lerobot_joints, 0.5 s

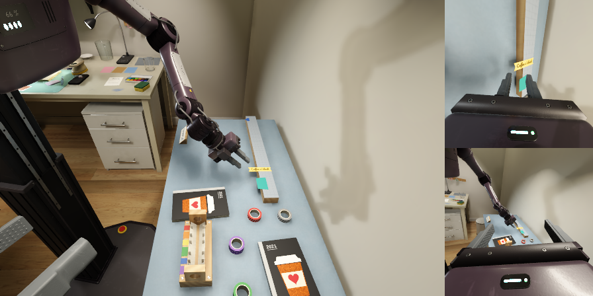R joints -24 108 -42 102 70 62 -105, 363 -320 414, 27 96 -7, 92 -24 31, 110. L joints 36 41 -89 85 13 -49 -6, 543 199 74, 71 11 -70, 70 6 72, 30. Torso joints 920. Base. Camera 547 -402 628, -10 77 -63, 99 16 3
{"right_j1.pos": -23.6, "right_j2.pos": 108.4, "right_j3.pos": -42.3, "right_j4.pos": 102.4, "right_j5.pos": 69.6, "right_j6.pos": 61.8, "right_j7.pos": -104.7, "right_grip.pos": 100, "left_j1.pos": 36.4, "left_j2.pos": 41.3, "left_j3.pos": -89.1, "left_j4.pos": 84.6, "left_j5.pos": 13.1, "left_j6.pos": -48.9, "left_j7.pos": -6.0, "left_grip.pos": 28, "t1.pos": 919.7, "forward.pos": 0.0, "left.pos": 0.0, "turn_left.pos": 0.0}

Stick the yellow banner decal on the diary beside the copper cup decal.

{"right_j1.pos": -23.6, "right_j2.pos": 108.4, "right_j3.pos": -42.3, "right_j4.pos": 102.5, "right_j5.pos": 69.6, "right_j6.pos": 61.8, "right_j7.pos": -104.7, "right_grip.pos": 100, "left_j1.pos": 35.3, "left_j2.pos": 38.7, "left_j3.pos": -89.8, "left_j4.pos": 79.6, "left_j5.pos": 18.2, "left_j6.pos": -48.0, "left_j7.pos": -4.6, "left_grip.pos": 28, "t1.pos": 919.7, "forward.pos": 0.0, "left.pos": 0.1, "turn_left.pos": 0.0}
